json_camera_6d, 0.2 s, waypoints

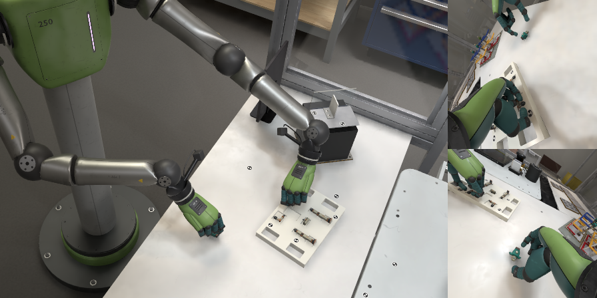R -41 208 1394, 5 54 84, 79 49 -37, 31, tips 15 15 124, 15 78 125, 6 43 74, -10 40 66, -21 39 59. L 206 151 1502, 12 71 69, 59 -61 52, 7, tips 17 -31 106, 18 -63 108, 6 -43 74, -10 -40 66, -22 -39 60. Camera 1241, 6 -65 -76
{"right": {"position": [-0.041, 0.208, 1.394], "rotation": [0.614, -0.681, 0.400, 0.787, 0.493, -0.370], "gripper": 0.031, "thumb": [0.015, 0.015, 0.124], "index": [0.015, 0.078, 0.125], "middle": [0.006, 0.043, 0.074], "ring": [-0.010, 0.040, 0.066], "little": [-0.021, 0.039, 0.059]}, "left": {"position": [0.206, 0.151, 1.502], "rotation": [-0.795, -0.349, 0.497, 0.594, -0.613, 0.521], "gripper": 0.007, "thumb": [0.017, -0.031, 0.106], "index": [0.018, -0.063, 0.108], "middle": [0.006, -0.043, 0.074], "ring": [-0.010, -0.040, 0.066], "little": [-0.022, -0.039, 0.060]}}

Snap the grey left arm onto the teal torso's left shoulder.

{"right": {"position": [-0.038, 0.212, 1.396], "rotation": [0.614, -0.681, 0.400, 0.788, 0.493, -0.370], "gripper": 0.031, "thumb": [0.015, 0.015, 0.124], "index": [0.015, 0.078, 0.125], "middle": [0.006, 0.043, 0.074], "ring": [-0.010, 0.041, 0.066], "little": [-0.021, 0.039, 0.059]}, "left": {"position": [0.205, 0.152, 1.502], "rotation": [-0.795, -0.349, 0.496, 0.594, -0.613, 0.521], "gripper": 0.003, "thumb": [0.017, -0.035, 0.107], "index": [0.019, -0.058, 0.108], "middle": [0.007, -0.044, 0.074], "ring": [-0.010, -0.040, 0.066], "little": [-0.022, -0.039, 0.059]}}
